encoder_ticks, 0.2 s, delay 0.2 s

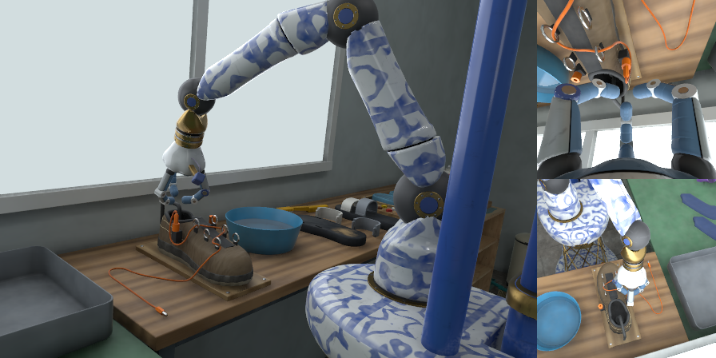R joints -30 24 -4 101 -18 41 -5, 550 181 158, 33 -9 -94, 69 70 18, 22, tips 0 -19 132, 16 9 133, -17 9 133. Torso joints 500. Base. Camera -271 763 431, 67 -72 -20, -71 -69 9
1709,2323,2001,3202,1847,2510,1986,22,0,-19,132,16,9,133,-17,9,133,500,0,0,2048

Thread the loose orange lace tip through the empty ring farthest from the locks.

1693,2308,2002,3208,1843,2524,2002,22,0,-19,132,16,9,133,-17,9,133,500,0,0,2048
